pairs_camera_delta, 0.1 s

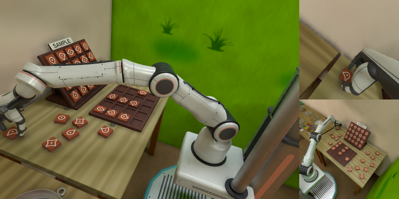R -539 118 737, -17 82 55, -95 -28 13, 36, tips 21 27 177, 21 107 178, 8 62 105, -14 57 93, -30 55 84. Base. Camera 602, 14 -83 -55

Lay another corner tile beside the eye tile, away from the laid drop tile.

position x=+0 y=+0 z=+0 grip=-5 thumb thumb_x=+0 thumb_y=+6 thumb_z=+0 index index_x=+0 index_y=-7 index_z=+0 middle middle_x=+0 middle_y=+0 middle_z=+0 ring ring_x=+0 ring_y=+1 ring_z=-1 little little_x=+0 little_y=+1 little_z=-1
